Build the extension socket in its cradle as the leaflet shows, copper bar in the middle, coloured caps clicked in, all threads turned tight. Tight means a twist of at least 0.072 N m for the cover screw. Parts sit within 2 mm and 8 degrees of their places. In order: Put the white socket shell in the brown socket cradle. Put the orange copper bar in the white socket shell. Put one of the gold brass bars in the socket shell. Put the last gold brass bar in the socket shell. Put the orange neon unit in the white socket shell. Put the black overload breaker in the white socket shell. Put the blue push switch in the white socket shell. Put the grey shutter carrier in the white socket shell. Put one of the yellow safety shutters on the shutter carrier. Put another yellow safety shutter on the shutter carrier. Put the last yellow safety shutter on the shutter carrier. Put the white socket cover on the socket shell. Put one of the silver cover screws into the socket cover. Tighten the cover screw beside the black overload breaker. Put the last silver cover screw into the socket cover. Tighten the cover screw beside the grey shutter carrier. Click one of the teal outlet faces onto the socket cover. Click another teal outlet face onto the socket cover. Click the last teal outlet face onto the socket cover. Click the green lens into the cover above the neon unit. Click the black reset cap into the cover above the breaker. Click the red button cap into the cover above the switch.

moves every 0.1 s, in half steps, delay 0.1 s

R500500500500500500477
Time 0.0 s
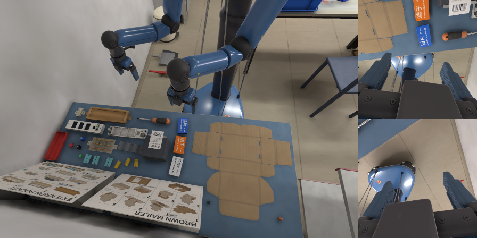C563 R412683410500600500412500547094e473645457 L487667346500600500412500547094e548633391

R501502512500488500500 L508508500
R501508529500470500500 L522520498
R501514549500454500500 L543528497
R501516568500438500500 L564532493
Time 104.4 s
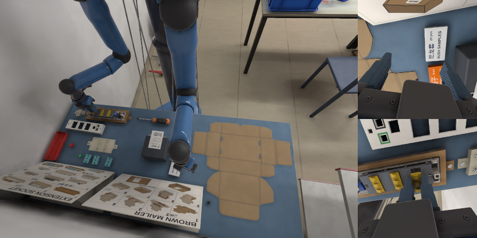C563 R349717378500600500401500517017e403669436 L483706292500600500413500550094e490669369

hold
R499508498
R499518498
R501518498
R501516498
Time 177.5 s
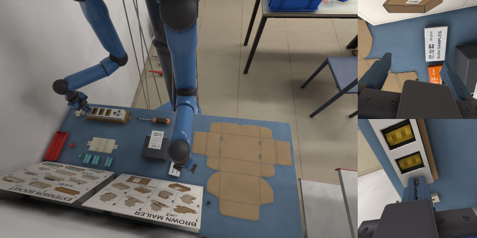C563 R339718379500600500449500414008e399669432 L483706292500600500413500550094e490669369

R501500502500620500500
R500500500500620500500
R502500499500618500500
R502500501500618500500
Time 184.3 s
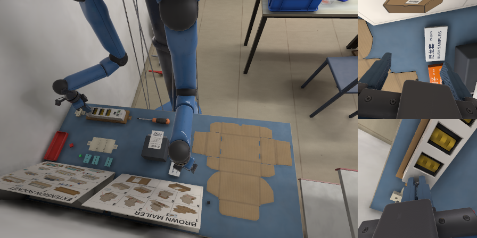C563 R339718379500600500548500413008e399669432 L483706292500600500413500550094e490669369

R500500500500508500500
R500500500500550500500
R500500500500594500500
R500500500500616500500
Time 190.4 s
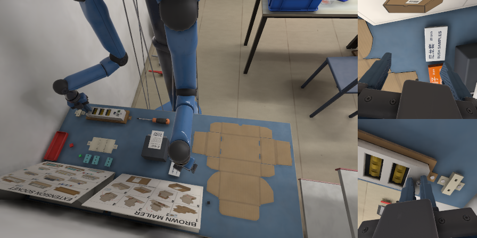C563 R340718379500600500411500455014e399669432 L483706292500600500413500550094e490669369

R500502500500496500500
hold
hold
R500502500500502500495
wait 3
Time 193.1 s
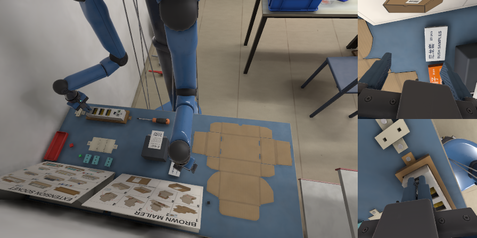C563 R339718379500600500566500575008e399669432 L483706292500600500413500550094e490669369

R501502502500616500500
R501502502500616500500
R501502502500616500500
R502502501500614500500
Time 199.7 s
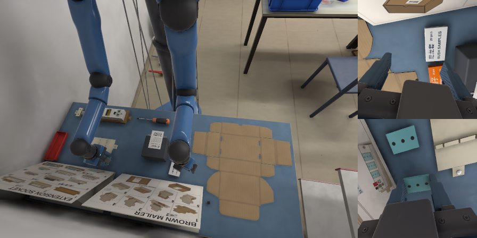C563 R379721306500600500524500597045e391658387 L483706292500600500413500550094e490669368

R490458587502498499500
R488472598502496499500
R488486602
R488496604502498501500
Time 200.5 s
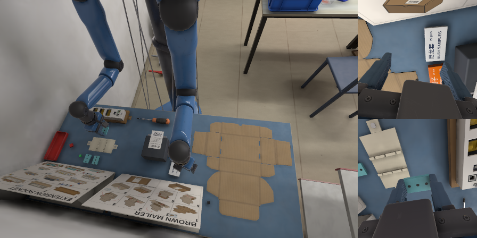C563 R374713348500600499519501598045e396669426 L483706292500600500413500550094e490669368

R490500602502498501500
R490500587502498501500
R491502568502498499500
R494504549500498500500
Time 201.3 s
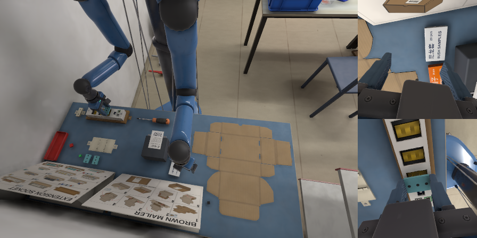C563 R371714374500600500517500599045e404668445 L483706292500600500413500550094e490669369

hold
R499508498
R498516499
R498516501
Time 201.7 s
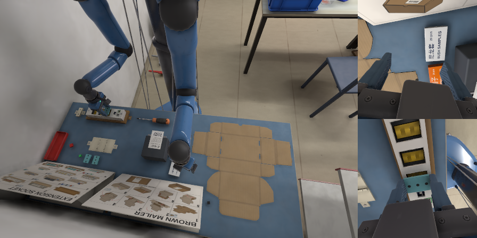C563 R370715374500600500517500599045e404668445 L483706292500600500413500550094e490669369

R500512500
R500510500
R500510500
R500514500
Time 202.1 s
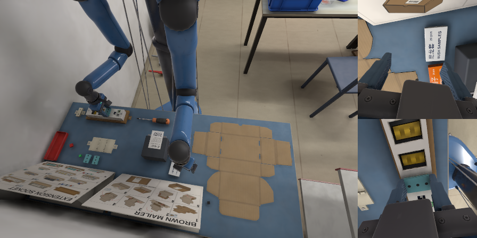C563 R370718374500600500517500599045e405668445 L483706292500600500413500550094e490669369

R500520500
R500526500
R501532502
R500532500
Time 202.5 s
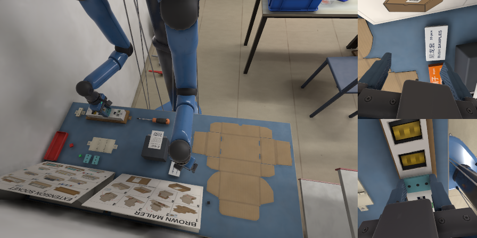C563 R370718374500600499517501599045e404668445 L484706292500600500413500550094e490669369

R500530500
R500524500
R500514500
R500508500
R500502500
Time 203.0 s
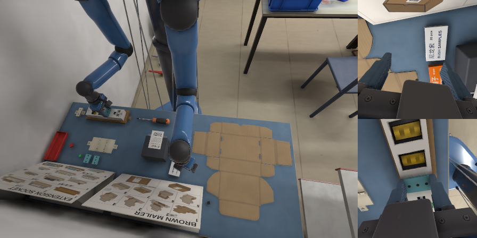C563 R370718374500600500517500599045e405668446 L483706292500600500413500550094e490669369

R500496500
R500492500
hold
hold
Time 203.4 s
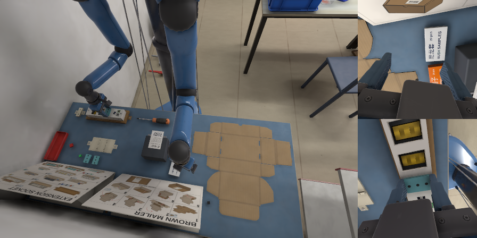C563 R370717374501600500517500599045e405668445 L483706292500600500413500550094e490669368

hold
R502500499
R500504500
hold
hold
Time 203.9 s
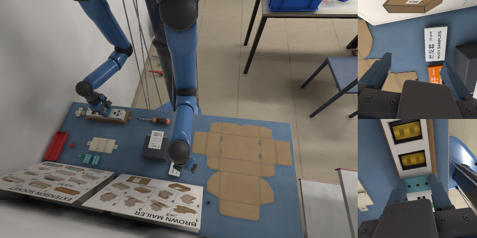C563 R370718374500600500517500599045e405668446 L483706292500600500413500550094e490669368

hold
R502498501500500500510
R502498501500500500508
R500498500
hold
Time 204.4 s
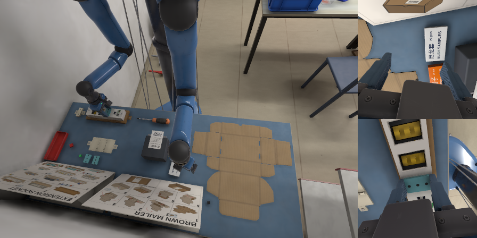C563 R370718374500600500517500599049e405668446 L483706292500600500413500550094e490669369

hold
hold
hold
hold
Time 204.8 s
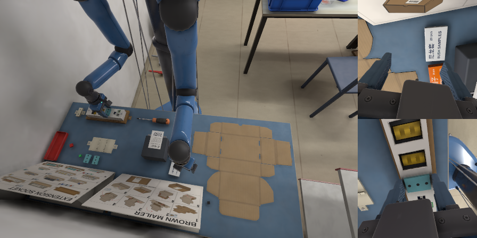C563 R370718374500600500517500599053e405668446 L483706292500600500413500550094e490669369

hold
hold
R501484498500500500504
R499468490
R496464468
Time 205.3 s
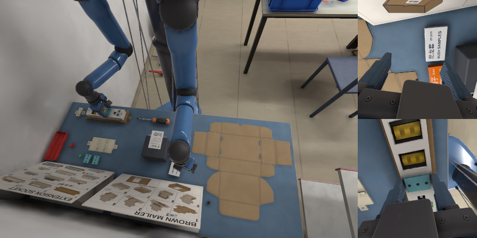C563 R370715374500600500517500599053e404668445 L483706292500600500413500550094e490669369

R491470442
R487482421
R486494407
R486500400500498500500
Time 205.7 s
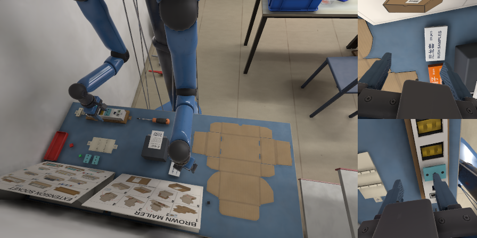C563 R368710360500600500517500599057e397669429 L483706292500600500413500550094e490669369

R485500403
R485498403
R487498402
R487498402
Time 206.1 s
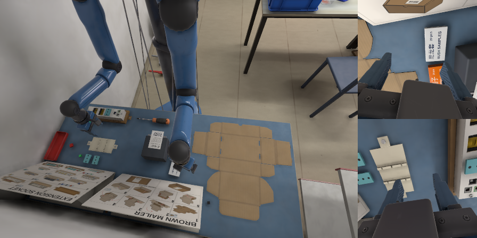C563 R365710338500600500516500599057e390667409 L483706292500600500413500550094e490669369

R485500403
R485504403
R486512408
R489524426
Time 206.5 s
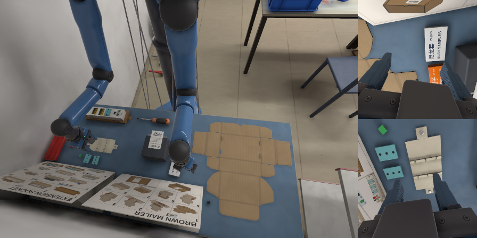C563 R362711317500600501516499599057e385659390 L483706292500600500413500550094e490669369

R492532446
R496532470
R499526488
R499516498
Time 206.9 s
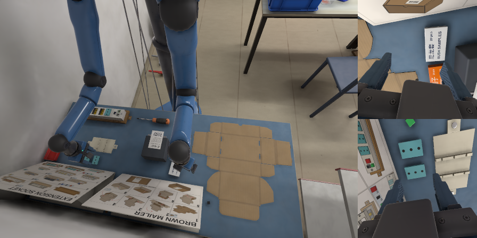C563 R361718306500600501516500599057e383654382 L483706292500600500413500550094e490669369

hold
hold
hold
R499514498
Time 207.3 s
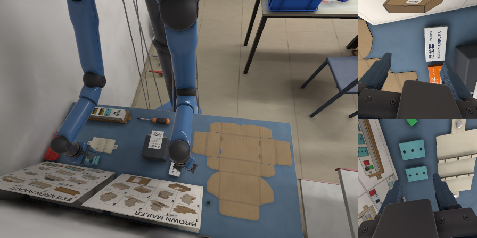C563 R361719306500600500516500599057e383654383 L483706292500600500413500550094e490669369

R499530498
R498538501
R498536501
R500528500
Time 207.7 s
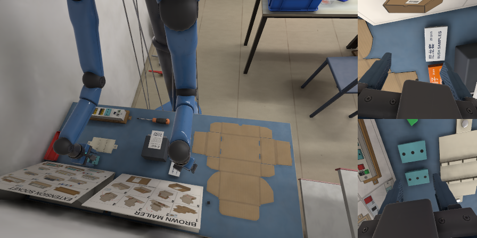C563 R360726306500600500516500599057e383654381 L483706292500600500413500550094e490669369

R500518500
hold
hold
hold
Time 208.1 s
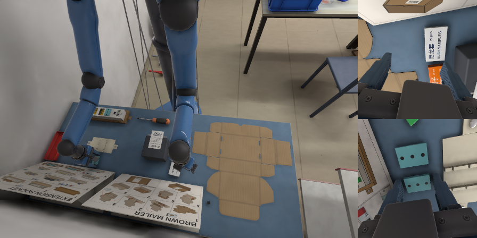C563 R360729306500600500516500599057e383653381 L483706292500600500413500550094e490669369

hold
R500500500500500500460
R500500500500500500460
R500500500500500500460
hold
R501498502500500500490
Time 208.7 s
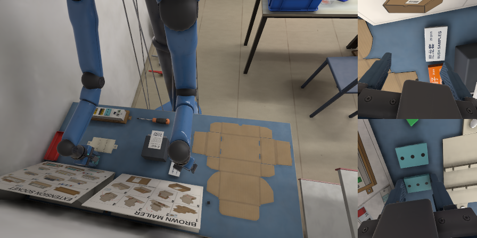C563 R360729306500600500516500599045e383653381 L483706292500600500413500550094e490669369

R501498502500500500490
R501490502500500500490
R501474502
R500460515
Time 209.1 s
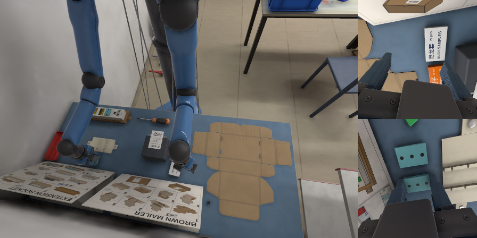C563 R360727306500600500516500599045e383654382 L483706292500600500413500550094e490669369

R500448533
R500448556
R499452577
R500466593
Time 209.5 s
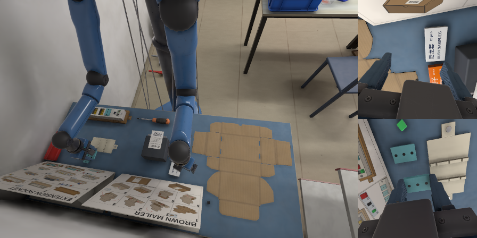C563 R360717315500600499516501599045e385661394 L483706292500600500413500550094e490669368

R499480599
R500490601
R500496601
R498500602
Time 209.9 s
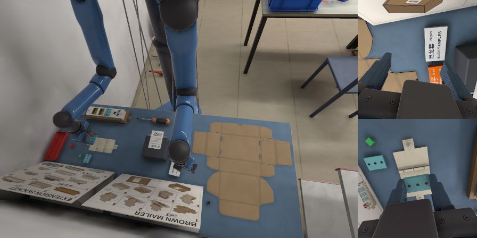C563 R360712336500600499516501599045e390667412 L483706292500600500413500550094e490669368

R500502601
R500502601
R500500601
R500500593
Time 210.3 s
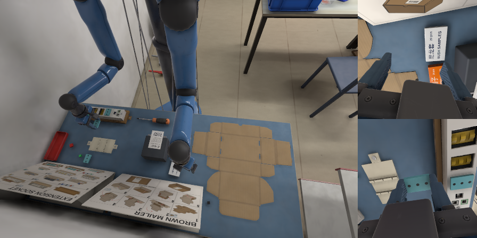C563 R360712359500600499516501599045e397669430 L483706292500600500413500550094e490669368

R500500579
R499502558
R500506539
R499506521
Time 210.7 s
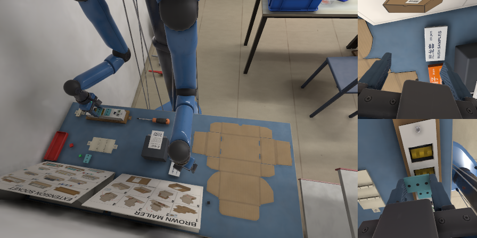C563 R359713374500600500516500599045e404669440 L483706292500600500413500550094e490669369

R500504508
R500502500500502500500
hold
hold
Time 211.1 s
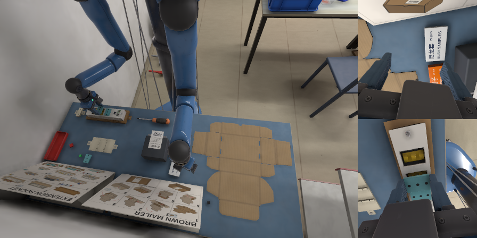C563 R360714376500600500517500599045e404668441 L483706292500600500413500550094e490669369

R500506500
R500514500
R500516500
R500512500
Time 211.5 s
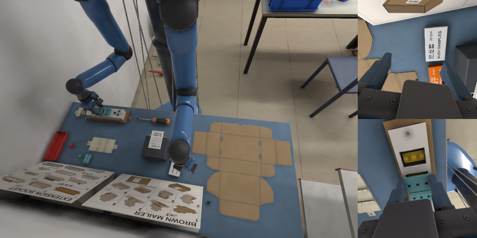C563 R360716376500600500517500599045e405668441 L483706292500600500413500550094e490669369

R500510500
R500510500
R500514500
R500520500
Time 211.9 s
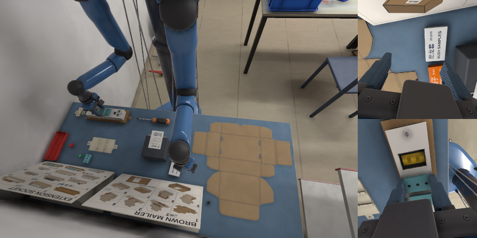C563 R359718376500600500517500599045e405668441 L483706292500600500413500550094e490669369

R500526500
R500532500
hold
hold
